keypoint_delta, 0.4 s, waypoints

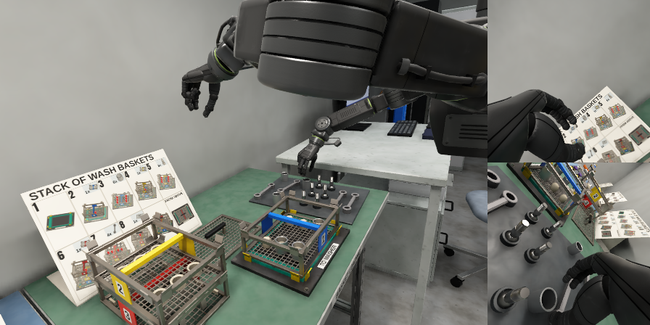R 235 421 1101, -15 98 15, -73 -1 -69, 41, tips 13 12 104, 20 66 106, 5 66 105, -9 34 56, -18 32 50. L -106 73 637, -30 93 22, 74 37 -55, 26, tips 13 -20 104, 20 -58 105, 6 -59 105, -9 -34 56, -18 -33 50. Base. Camera 502, -2 31 95, 100 8 0

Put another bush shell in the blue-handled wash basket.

R499507499503499505496500499t500498500i500502500m500502500r500500499l500500500 L500500500t500500500i500500500m499500500r500500500l500500500 B500500500
